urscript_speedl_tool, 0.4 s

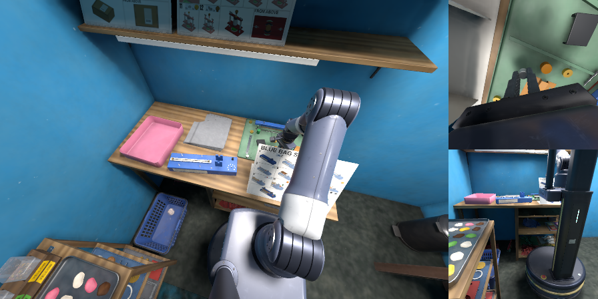R 338 757 494, 1 100 1, -41 0 91, 17. Base. Head 14 56. Camera 1603, 0 83 56, 100 0 0

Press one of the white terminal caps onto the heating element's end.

speedl(in_tool([0.239, 0.161, -0.068, -0.01, 0.01, -1.04]), a=5)
rq_move(255)
set_base([0.000, 0.000, 0.000])
set_head([0.00, 0.00])
